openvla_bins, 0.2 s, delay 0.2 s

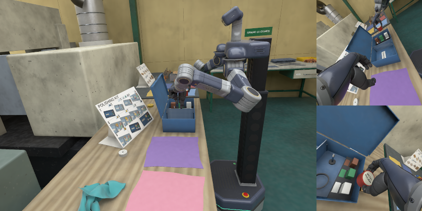R 224 -125 1515, 7 93 36, -92 -8 38, 46, tips 15 17 124, 24 77 125, 7 77 125, -10 42 56, -22 42 51. L 114 -10 952, 5 86 51, 19 50 -85, 36, tips 15 -21 124, 24 -72 125, 6 -72 126, -10 -40 66, -22 -39 59. Base. Camera 603, -8 -93 -35

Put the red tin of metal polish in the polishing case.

127 137 104 130 149 136 82 128 128 128 128 128 128 128 128 128 128 128 128 128 128 128 128 128 128 128 128 128 95 128 128 128 128 128 128 128 128 128 128 128 128 128 128 128 128 128 128
